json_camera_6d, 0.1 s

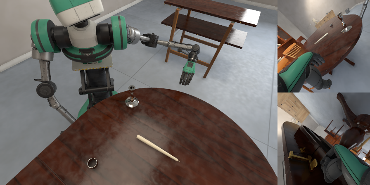R -392 342 817, 14 -5 -99, 9 100 -4, 0, tips 21 44 80, 18 48 124, 6 43 74, -10 40 66, -22 38 60. L 305 -86 1023, -13 78 61, 39 -52 76, 60, tips 15 -9 124, 21 -84 126, 4 -84 125, -12 -86 122, -27 -91 108. Camera 1538, 3 -65 -76
{"right": {"position": [-0.392, 0.342, 0.817], "rotation": [-0.986, 0.085, -0.141, 0.091, 0.995, -0.040], "gripper": 0.000, "thumb": [0.021, 0.044, 0.080], "index": [0.018, 0.048, 0.124], "middle": [0.006, 0.043, 0.074], "ring": [-0.010, 0.040, 0.066], "little": [-0.022, 0.038, 0.060]}, "left": {"position": [0.305, -0.086, 1.023], "rotation": [-0.913, -0.334, 0.235, 0.387, -0.523, 0.760], "gripper": 0.060, "thumb": [0.015, -0.009, 0.124], "index": [0.021, -0.084, 0.126], "middle": [0.004, -0.084, 0.125], "ring": [-0.012, -0.086, 0.122], "little": [-0.027, -0.091, 0.108]}}

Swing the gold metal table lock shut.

{"right": {"position": [-0.399, 0.338, 0.805], "rotation": [-0.986, 0.084, -0.141, 0.090, 0.995, -0.036], "gripper": 0.000, "thumb": [0.021, 0.044, 0.080], "index": [0.017, 0.048, 0.124], "middle": [0.006, 0.043, 0.075], "ring": [-0.010, 0.040, 0.066], "little": [-0.022, 0.039, 0.060]}, "left": {"position": [0.296, -0.075, 0.975], "rotation": [-0.890, -0.377, 0.257, 0.413, -0.427, 0.804], "gripper": 0.045, "thumb": [0.016, -0.026, 0.122], "index": [0.021, -0.077, 0.125], "middle": [0.004, -0.080, 0.124], "ring": [-0.012, -0.081, 0.122], "little": [-0.027, -0.082, 0.109]}}
